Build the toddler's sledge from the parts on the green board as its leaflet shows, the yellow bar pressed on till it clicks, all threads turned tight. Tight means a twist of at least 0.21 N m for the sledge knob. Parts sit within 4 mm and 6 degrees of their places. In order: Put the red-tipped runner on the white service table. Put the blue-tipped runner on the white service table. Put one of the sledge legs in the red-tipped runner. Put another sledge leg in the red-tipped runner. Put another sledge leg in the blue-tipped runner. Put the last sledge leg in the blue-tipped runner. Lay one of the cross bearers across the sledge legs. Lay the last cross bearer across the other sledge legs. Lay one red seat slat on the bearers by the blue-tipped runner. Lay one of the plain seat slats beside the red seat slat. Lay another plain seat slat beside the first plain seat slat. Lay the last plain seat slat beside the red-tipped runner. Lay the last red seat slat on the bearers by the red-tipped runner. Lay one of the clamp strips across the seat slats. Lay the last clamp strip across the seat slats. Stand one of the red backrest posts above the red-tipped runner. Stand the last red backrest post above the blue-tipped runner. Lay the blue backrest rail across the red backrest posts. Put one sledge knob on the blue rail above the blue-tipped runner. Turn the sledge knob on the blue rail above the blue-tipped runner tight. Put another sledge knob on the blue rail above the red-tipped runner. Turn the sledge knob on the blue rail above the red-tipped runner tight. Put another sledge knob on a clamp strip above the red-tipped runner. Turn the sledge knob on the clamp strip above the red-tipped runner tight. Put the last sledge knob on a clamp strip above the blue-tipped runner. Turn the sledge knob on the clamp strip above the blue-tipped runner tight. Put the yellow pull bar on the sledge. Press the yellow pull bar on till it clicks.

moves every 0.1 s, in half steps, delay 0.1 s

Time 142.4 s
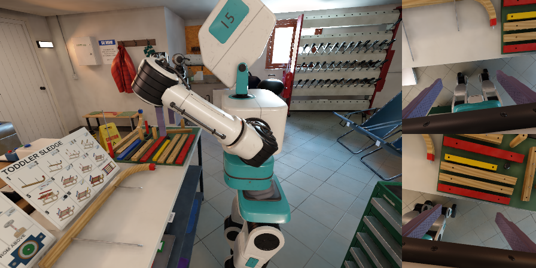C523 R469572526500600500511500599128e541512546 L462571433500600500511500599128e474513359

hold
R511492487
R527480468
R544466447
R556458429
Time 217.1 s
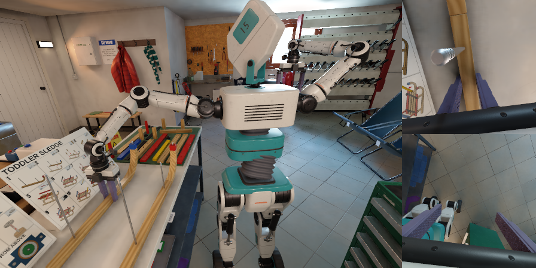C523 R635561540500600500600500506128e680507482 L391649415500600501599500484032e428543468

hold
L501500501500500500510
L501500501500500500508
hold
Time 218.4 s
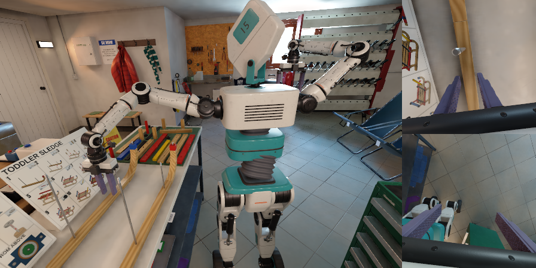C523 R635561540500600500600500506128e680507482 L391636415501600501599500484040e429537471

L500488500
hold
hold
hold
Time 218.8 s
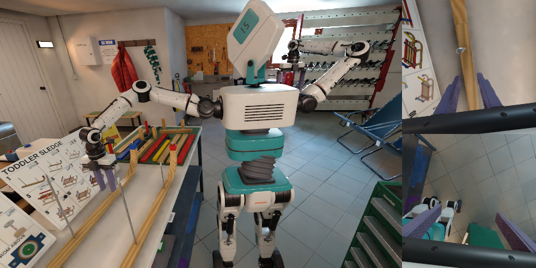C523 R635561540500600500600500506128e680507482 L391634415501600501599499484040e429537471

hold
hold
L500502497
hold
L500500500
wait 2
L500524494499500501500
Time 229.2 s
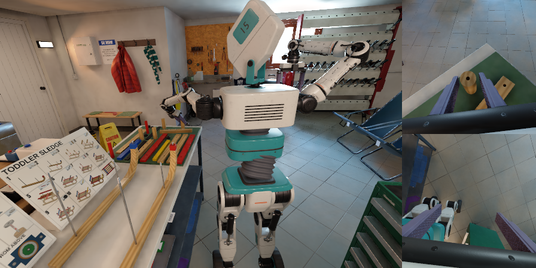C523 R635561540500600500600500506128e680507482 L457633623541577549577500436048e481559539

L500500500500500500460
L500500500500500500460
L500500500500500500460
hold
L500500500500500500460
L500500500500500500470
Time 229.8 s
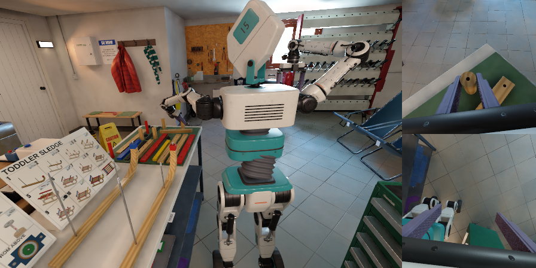C523 R635561540500600500600500506128e680507482 L457633623541577549577500436030e481559539

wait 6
L503500500
hold
hold
hold
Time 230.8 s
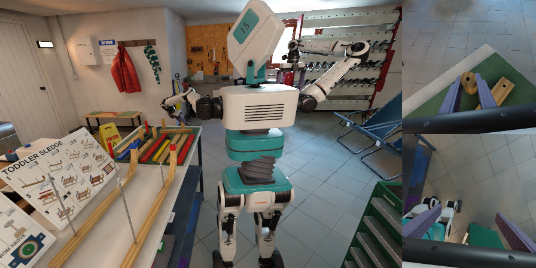C523 R635561540500600500600500506128e680507482 L458633623541577549577500436030e481559540

L500476500
L500454500
L500446500
L500456500
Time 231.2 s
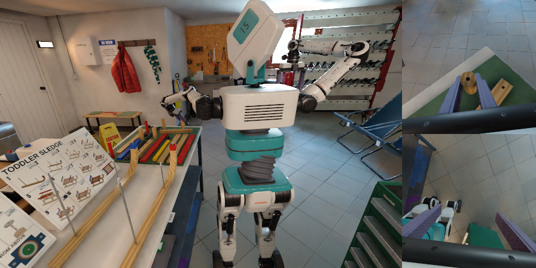C523 R635561540500600500600500506128e680507482 L458628623541577550577500436030e482556540

L499474499
hold
hold
hold
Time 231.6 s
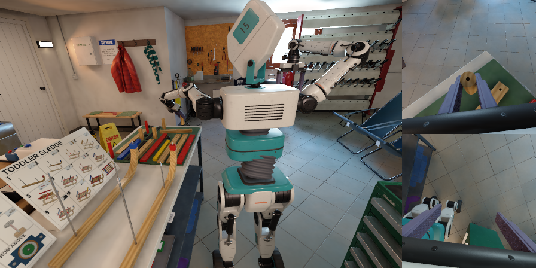C523 R635561540500600500600500506128e680507482 L457622623541577549577500436030e483552540

L477482489500488500500
L450460477500476500500e510450496
L430440466500468500500
L415430458499462499500
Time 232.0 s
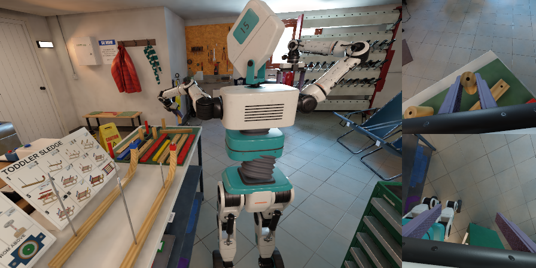C523 R635561540500600500600500506128e680507482 L450616620535576554584500446030e484547539

L408426454497460500500
L408426449499458501500
L411428443500458500500e504446482
L414428440500460500500e500450480
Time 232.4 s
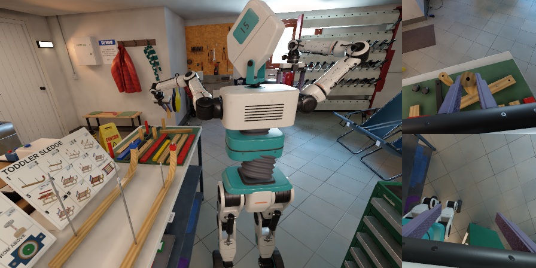C523 R635561540500600500600500506128e680507482 L430600609516577562597500476030e486534537

L415430436499460501500e500456480
L418432433499460501500e500460480
L420432427500462500500
L423432424500462500500
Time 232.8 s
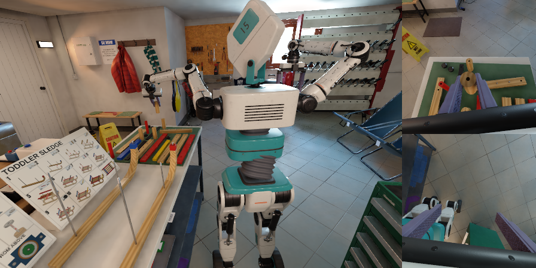C523 R635561540500600500600500506128e680507482 L411584594496577564600500506030e486524532

L424434423500462500500
L424434420499462501500
L426436416499462501500e488474478
L428440413500462500500e487474476
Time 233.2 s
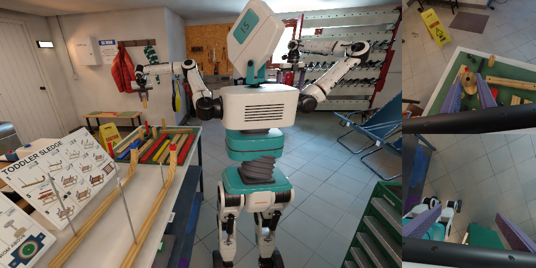C523 R635561540500600500600500506128e680507482 L392567574475577559592500539030e483516526

L431446407500460500500e485482481
L434452401499460501500e485486483
L439460393499460501500e486488486
L445468387500458500500e486490486
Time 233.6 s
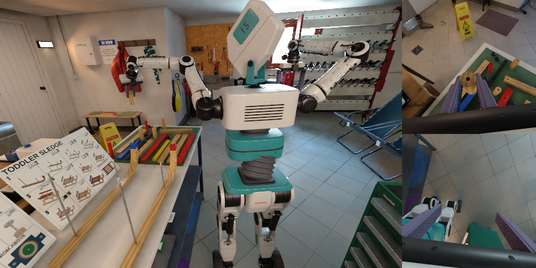C523 R635561540500600500600500506128e680507482 L379557554461577550579500562030e480513523

L449478382500458500500e486494489
L455484379500458500500e484496490
L460492377499460501500e484498490
L467498383499462501500e481502491
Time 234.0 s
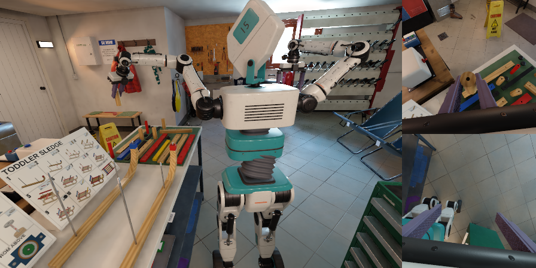C523 R635561540500600500600500506128e680506482 L368553528447577536555499584030e477511520

L481500430500476500500
L494500478
hold
hold
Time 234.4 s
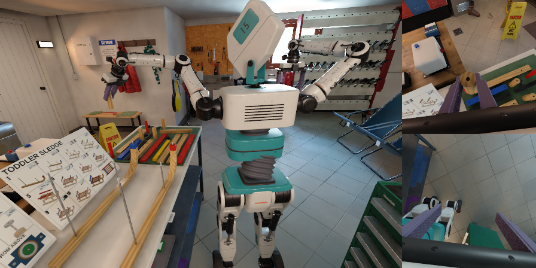C523 R635561540500600500600500506128e680507482 L364553515442577528542499591030e474511519

hold
hold
Le496514510
Le485538524
Le477556530
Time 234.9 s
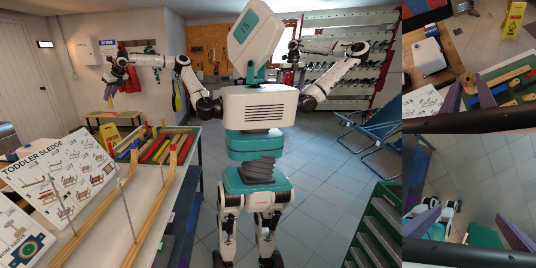C523 R635561540500600500600500506128e680507482 L364553515442577527543500590030e474513520

Le471562528
Le469562521
Le466564515
Le463566509
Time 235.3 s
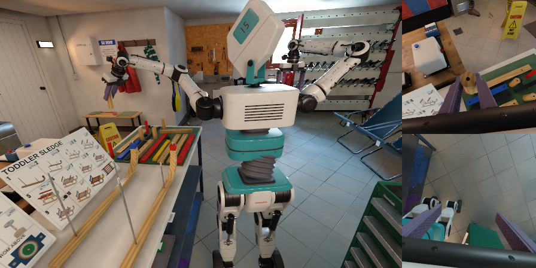C523 R635561540500600500600500506128e680507482 L364553515442577527542500591030e468526526

L498500496500500500500e460564501
L489502454500486500500e463542490
L476500403500470500500
L473498375501462501500
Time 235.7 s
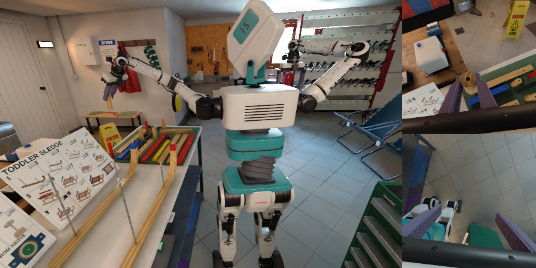C523 R635561540500600500600500506128e680507482 L363553511441577524538500592030e460539526

L474500368500460500500
L480500370500458500500
L485500370499458501500
L495498369499458501500
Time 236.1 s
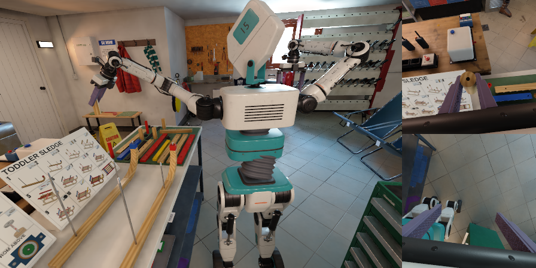C523 R635561540500600500600500506128e680507482 L357553479436577504505499600030e449540517

L502498367500458500500
L509500368500460500500
L515500371499460501500
L525498372497458500500e474500461
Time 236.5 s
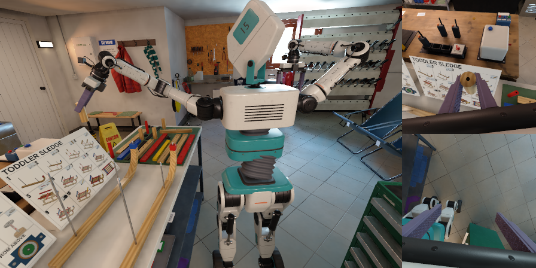C523 R635561540500600500600500506128e680507482 L357553453438577486478499597030e443540510

L532500373499458499500
L539500375500458500500
L544500376499458501500
L549500379499458501500
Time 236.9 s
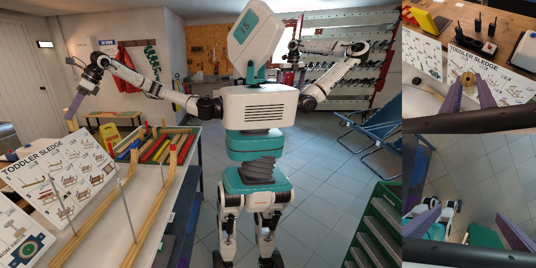C523 R635561540500600500600500506128e680507482 L364553425446577467448500585030e437540500

L555498381500458500500
L561498384499456499500
L566500387499456499500
L571500391499454501500
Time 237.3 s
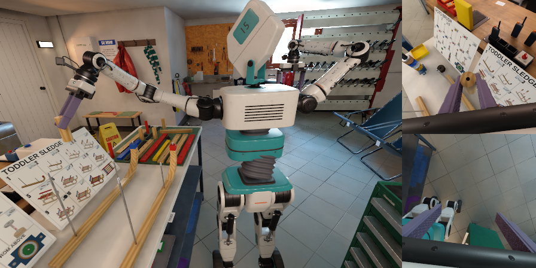C523 R635561540500600500600500506128e680507482 L376553398460577451423500563030e431543487

L575500395499454501500
L566498413497462500500
L552498436500470500500
L545498449500474500500e494542425
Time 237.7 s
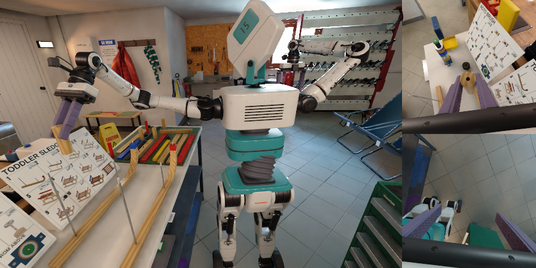C523 R635561540500600500600500506128e680507482 L393553374479577439405500532030e427549468

L544502451500476500500e502570391
L558500439500470500500
L576500426500462500500e521532391
L575496430499464501500e519504427
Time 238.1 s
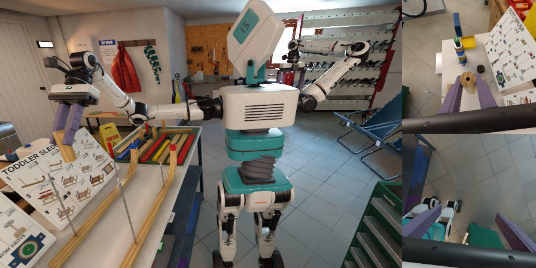C523 R635561540500600500600500506128e680506482 L403553363492577436401501513030e428560449

Re500502500 L559498446499470501500e516494452
L536498468500482500500e509496473
L514498488
hold
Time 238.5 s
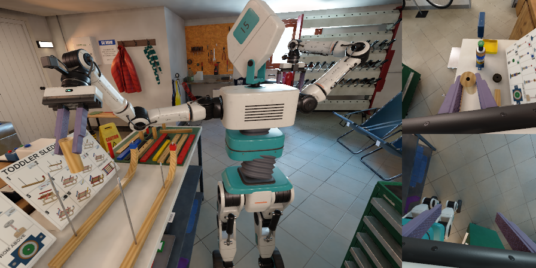C523 R635561540500600500600500506128e680507482 L416552351506577436400500491030e431560436

hold
L527504504e488502524
L558510506e484504543
L575514511e484504543
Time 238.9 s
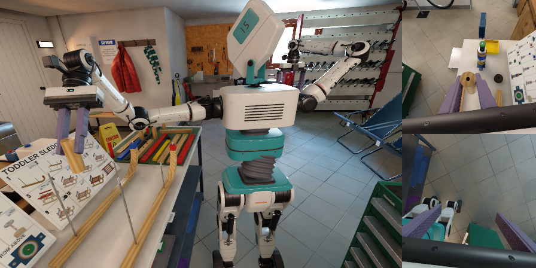C523 R635561540500600500600500506128e680507482 L419553351506577436400500491030e431560438

L578516511e490504534
L561514508e494502524
Re500498500 L538512506500500497500e496500516
L527510504
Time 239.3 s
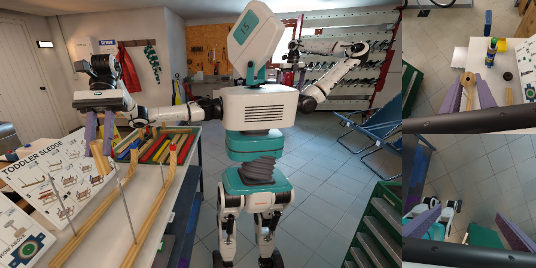C523 R635561540500600500600500506128e680507482 L434556353505577436400499491030e428560446

L523512502
L517514502
L511514503
L504510501
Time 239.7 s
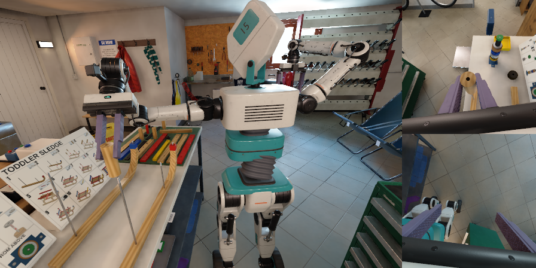C523 R635561540500600500600500506128e680507482 L439559353506577436400500492030e427560450

hold
hold
hold
L503500500
L503502500
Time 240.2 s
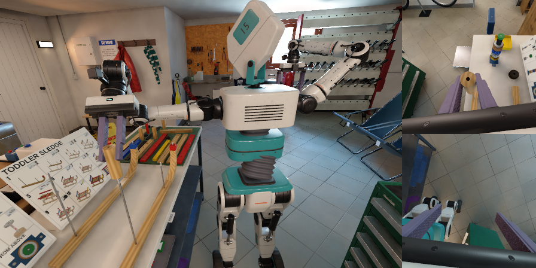C523 R635561540500600500600500506128e680507482 L440560353506577436400501492030e427559451

L501504499
L500508500
L500510500
L500508500
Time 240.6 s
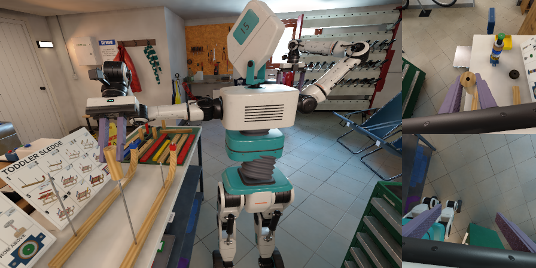C523 R635561540500600500600500506128e680507482 L440561353506577436400501492030e427559452

L500510500
L500510500
L500510500
L500510500e499488516
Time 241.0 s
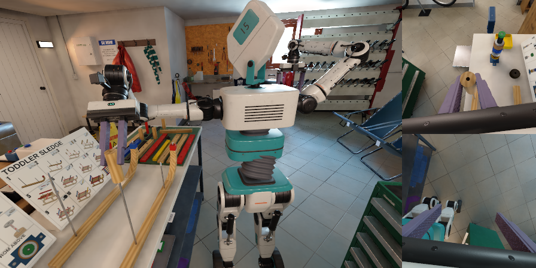C523 R635561540500600500600500506128e680507482 L440563353506577436400501492030e427558455

L500510500e499488516
L500508500e499490513
L500510500
L500510500
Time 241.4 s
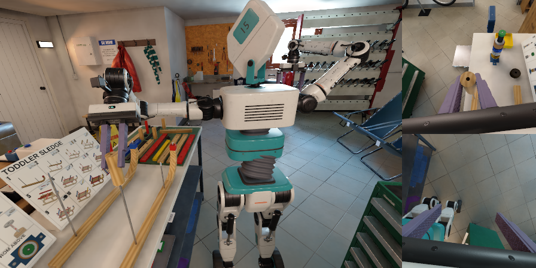C523 R635561540500600500600500506128e680507482 L440565353506577436400501492030e426556458

L500506500
hold
hold
L500526500
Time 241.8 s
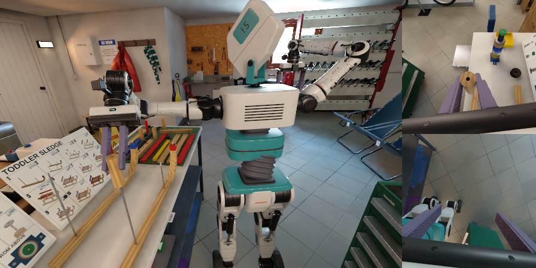C523 R635561540500600500600500506128e680507482 L440567353506577436400501492030e426555460

L500554500
L499566501
L501568501
L500572500
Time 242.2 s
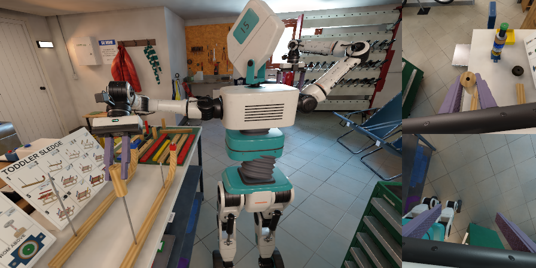C523 R635561540500600500600500506128e680507482 L440579353506577436400500492030e426550468

L500572500
L500572500
L500572503
L499570501
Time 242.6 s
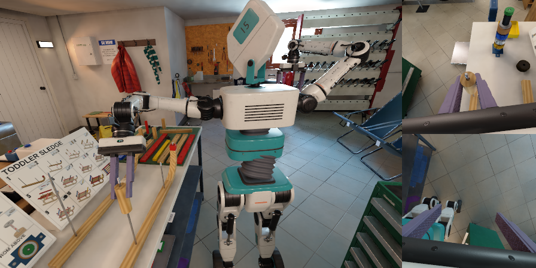C523 R635561540500600500600500506128e680506482 L440593353506577436400501492030e427548471

L500570500
L500572500
L500572500
L500572500
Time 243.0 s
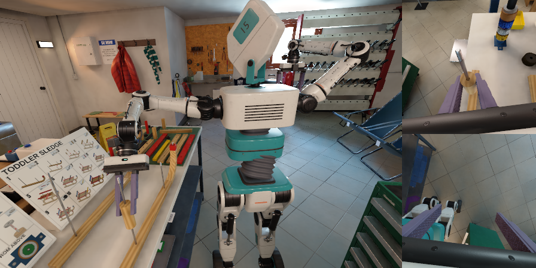C523 R635561540500600500600500506128e680507482 L440609353506577436400501491029e427548470

L500568500
L501560501
L501548501
L500532500
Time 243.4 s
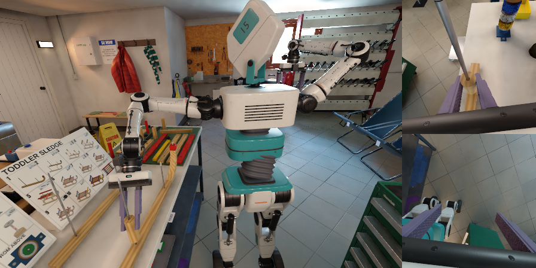C523 R635561540500600500600500506128e680507482 L440624353506576436400501492029e426550467

L500518500
L500508500
hold
hold
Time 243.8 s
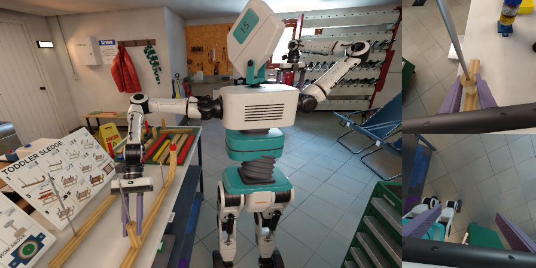C523 R635561540500600500600500506128e680507482 L440629353506576436400500492029e426551466

L500500500500500500518
hold
hold
hold
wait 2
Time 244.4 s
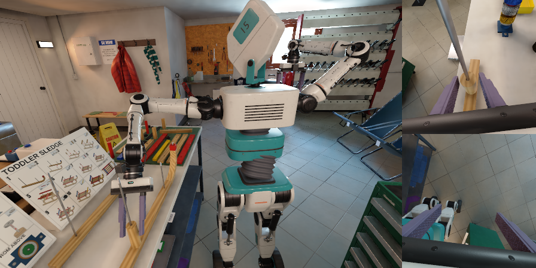C523 R635561540500600500600500506128e680507482 L440629353506576436400500492047e426551466

L499496504
L498472517
L498448531e508458535
L498440537
